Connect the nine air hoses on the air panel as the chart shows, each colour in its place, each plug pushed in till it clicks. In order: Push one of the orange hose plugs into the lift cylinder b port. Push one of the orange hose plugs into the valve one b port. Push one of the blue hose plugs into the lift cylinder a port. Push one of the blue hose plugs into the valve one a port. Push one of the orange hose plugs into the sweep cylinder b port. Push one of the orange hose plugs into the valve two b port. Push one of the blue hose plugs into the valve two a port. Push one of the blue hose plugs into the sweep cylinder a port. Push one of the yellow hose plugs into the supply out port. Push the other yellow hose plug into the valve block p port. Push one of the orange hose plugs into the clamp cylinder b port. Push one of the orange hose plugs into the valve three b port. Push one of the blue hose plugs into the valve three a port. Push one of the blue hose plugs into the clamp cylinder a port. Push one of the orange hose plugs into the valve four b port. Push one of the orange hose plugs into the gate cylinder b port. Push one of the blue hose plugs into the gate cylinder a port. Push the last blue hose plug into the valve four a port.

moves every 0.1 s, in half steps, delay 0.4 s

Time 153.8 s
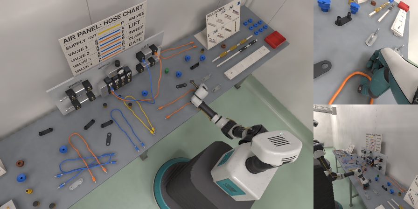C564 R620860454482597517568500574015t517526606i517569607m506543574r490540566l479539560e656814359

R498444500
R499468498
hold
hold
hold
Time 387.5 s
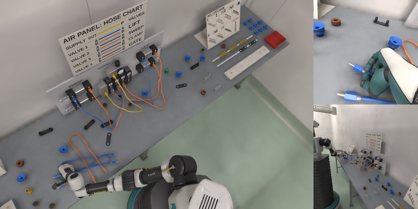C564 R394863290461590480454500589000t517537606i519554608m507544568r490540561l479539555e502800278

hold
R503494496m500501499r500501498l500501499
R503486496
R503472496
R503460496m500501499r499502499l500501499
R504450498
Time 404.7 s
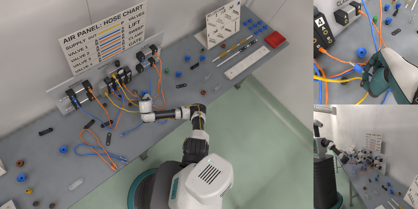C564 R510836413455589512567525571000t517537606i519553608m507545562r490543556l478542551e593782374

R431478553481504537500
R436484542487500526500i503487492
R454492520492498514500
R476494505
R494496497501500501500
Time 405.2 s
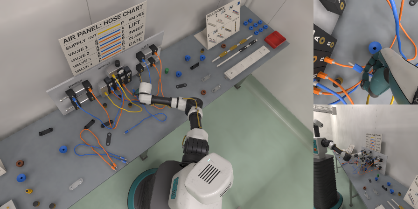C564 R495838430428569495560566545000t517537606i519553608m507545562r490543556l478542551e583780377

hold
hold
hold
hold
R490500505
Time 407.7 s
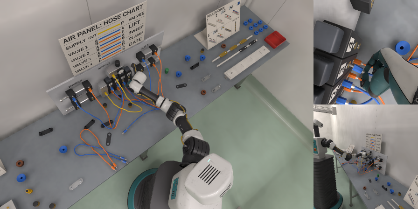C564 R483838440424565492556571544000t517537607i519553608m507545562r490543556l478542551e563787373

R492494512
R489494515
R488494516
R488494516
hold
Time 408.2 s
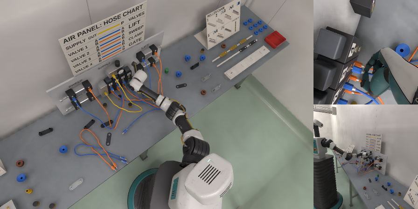C564 R483837442424565492556571544000t516537607i519553608m507545562r490543556l478542551e560786372

hold
R493494507
R496494502
R499494499
R500494497
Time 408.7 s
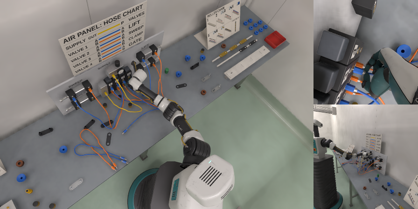C564 R483838443424565492556571543000t513537606i519553608m507545562r490543556l478542551e557786372

hold
hold
R499494499
hold
hold
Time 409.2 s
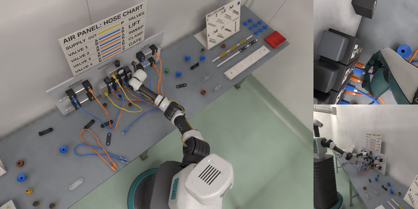C564 R483837442424565492556571544000t514537606i519553608m507545562r490543556l478542551e560786373

R499494499
R497494497
hold
R496494499
R494494500
R494494503
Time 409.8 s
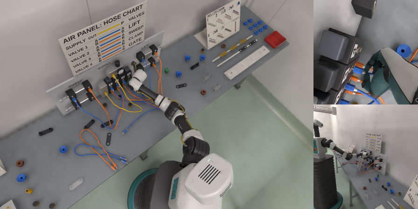C564 R483837442424565492556571544000t514537606i519553608m507545562r490543556l478542551e560786373

R492494506
R489494509
R486494512
R485494513
hold
hold
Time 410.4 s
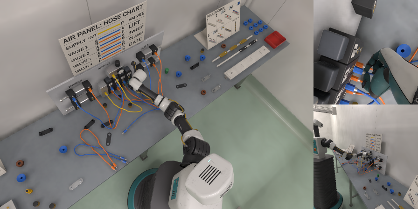C564 R483837442424565492556571543000t513537606i519553608m507545562r490543556l478542551e558786372

R490494507
R493494504
R496494502
R496494499
R496494499
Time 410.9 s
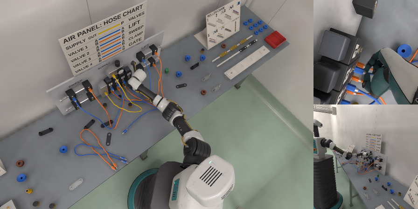C564 R482837443424565492556571543000t513538606i519554608m507545562r490543556l478542551e556786372

R496494499
hold
hold
Rt506514493
Rt505510495i502491494m500499503r500499502l500499501
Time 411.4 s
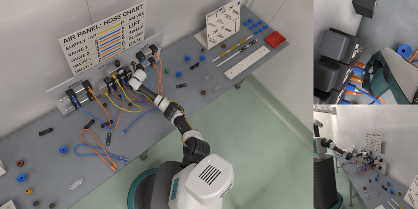C564 R482837443424565492556571544000t513537606i519553608m507545562r490543556l478542551e558786372

Rt504502499i500500498m500497505r500498506l501498505
Rt504496501i499507499m499499507r500499506l501499506
Rt505495501i499508500m499499509r500498508l501498507
R497496500t504495501i499507500r500499505
Rt503496500i500503500m500500505
Rt503497501l500500501
Ri500499500r500500501
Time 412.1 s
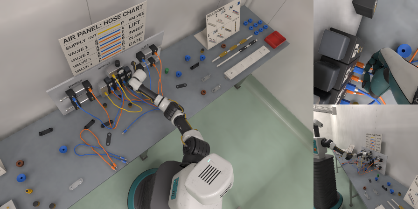C564 R482837443424565492556571544000t516536606i518557607m506543568r490541561l478540556e558786372

Rt503499501
hold
Rt499501500
Rt498502500
hold
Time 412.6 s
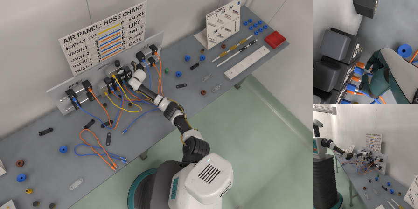C564 R482837443424564492555571544006t519531606i518562608m506543574r490540566l478539559e558786372

hold
hold
R503496491
R504494487
hold
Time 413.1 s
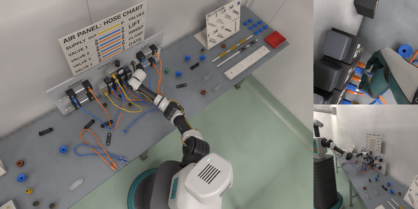C564 R482837443424565492556571544004t518533607i518561608m506543574r490540566l478539559e558786372

R504496493
hold
hold
hold
Rm500501500
hold
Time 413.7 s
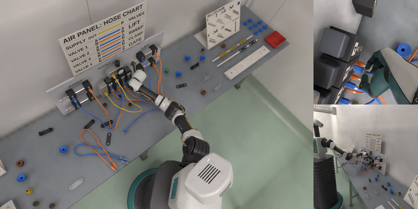C564 R482837442424565492556571544004t518533607i518561608m506543574r490540566l478539559e560787372

R501494499
hold
hold
R500496497
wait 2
Rt500504500i500495500
hold
Ri501495500
Rt500502500i501495500
Rt500497500i500499500
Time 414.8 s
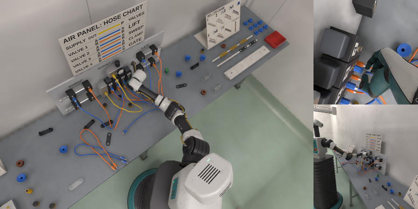C564 R482837442424565492556571544004t517533607i518561608m506544574r490540566l478539559e560786372

Rt501503497i501495497m500500499r500500499l501500499
Rt501508495i502491494m500500497r500500497l501500497
Rt501512493i502488493
Rt501511494m500500497r500500497
Rt501512493i501487492m500500497r500500497l501500497
Rm500500497
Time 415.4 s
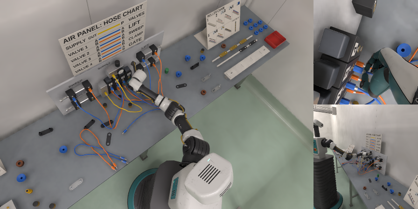C564 R482837442424565492556571544000t518536606i519555608m506544574r490540565l479539559e560787372

Rt501513493m500500497r500500497
Rt501509496i501490495m500500497r500501497l500500498
Rt501507497i501492496m500500497l500500498
Rt501506497i501493496m500500497r500501497
Rt501509496i501491495m500500497l500501498
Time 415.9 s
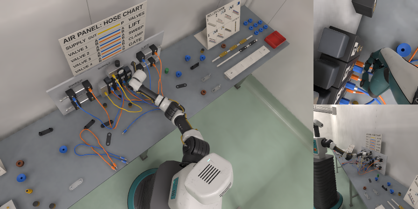C564 R482837442424565492556571544000t517537605i519555608m506544569r490540561l479539555e560787372

R497496503t501506497i501493496r500501498
R493496507m500501498
R489496509t501507497r500501499l500501499
R488496510t502508496i502491495r499502499
R489496509t502510495i502490494l500501500
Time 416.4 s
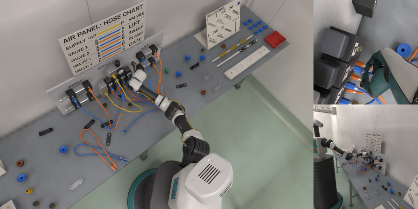C564 R482837442424565492556571544000t517537606i519555608m506544564r490541557l479540552e559786372

Rt502511494i502489493l500501500
R497494500t503512494i502487493
R500494494t503513493i502486492
R501492493i501486491
R503494491t503514493
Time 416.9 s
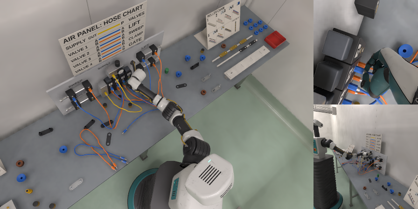C564 R481837443424565492556571543000t516537606i519555608m506545563r490543556l478541551e556786372

R503494491
Rt502510495i502490494
Rt502508496i502491495
Rt502509495i502490494
Rt502511494i502489493
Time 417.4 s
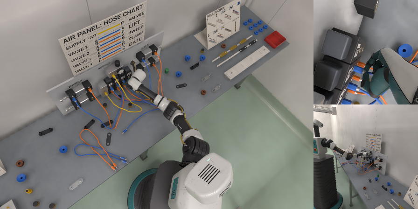C564 R481837443424565492556571544000t516537606i519554608m506545563r489543556l478542551e559786372

Rt501509495i500490493m500500501r500500501l500500501
Rt500502499i498498496m500499505r500499502
Rt500494501i499506498m500501507r500499505l501498505
R503496494t500491501i498510500m500499509r500498505l501497507
Rt500490501i498510500m500499507l501498506
